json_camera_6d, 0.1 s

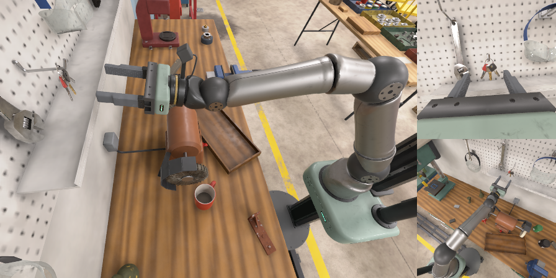R -201 -114 384, -97 -5 -25, -10 -83 55, 72. Camera 802, 7 -55 -83
{"arm": {"position": [-0.201, -0.114, 0.384], "rotation": [0.238, -0.554, -0.798, -0.101, -0.831, 0.547], "gripper": 0.072}}

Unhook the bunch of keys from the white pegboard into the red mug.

{"arm": {"position": [-0.208, -0.115, 0.384], "rotation": [0.237, -0.554, -0.798, -0.101, -0.831, 0.547], "gripper": 0.072}}
